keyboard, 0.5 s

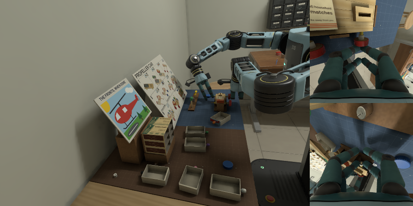R 241 414 904, 25 79 -55, 24 50 83, 7, tips 19 -12 131, 19 11 131, -19 11 131, -19 -12 131. L 371 409 859, 16 87 47, 28 -50 82, 0, tips 19 4 131, 19 -9 131, -19 -6 131, -19 7 130. Base. Camera 450, -6 41 91, 99 14 0

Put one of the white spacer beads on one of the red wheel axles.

R> d1 s1 x1 L> ring 0 1 0
